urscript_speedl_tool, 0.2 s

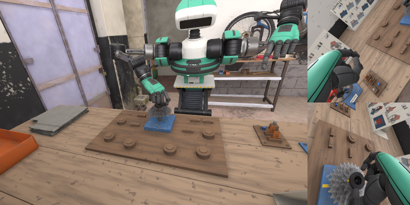R -3 298 596, -1 100 1, 71 1 -70, 29, tips 16 16 107, 16 77 108, 7 44 74, -10 40 66, -21 39 59. L 440 140 554, -1 100 0, 67 0 74, 0, tips 33 -78 94, 29 -110 122, 6 -40 64, -10 -38 59, -22 -37 54. Base. Camera 421, -4 43 90, 100 10 0

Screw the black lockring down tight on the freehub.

speedl(in_tool([0.003, -0.001, 0.001, 0.02, -0.02, -1.89]), a=5) # right
rq_move(177) # right
set_thumb([0.000, 0.000, 0.000]) # right
set_index([0.000, 0.000, 0.000]) # right
set_middle([0.000, 0.000, 0.000]) # right
set_ring([0.000, 0.000, 0.000]) # right
set_little([0.000, 0.000, 0.000]) # right
speedl(in_tool([0.000, 0.000, 0.000, 0.00, 0.00, 0.00]), a=5) # left
rq_move(255) # left
set_thumb([0.000, 0.000, 0.000]) # left
set_index([0.000, 0.000, 0.000]) # left
set_middle([0.000, 0.000, 0.000]) # left
set_ring([0.000, 0.000, 0.000]) # left
set_little([0.000, 0.000, 0.000]) # left
set_base([0.000, 0.000, 0.00])
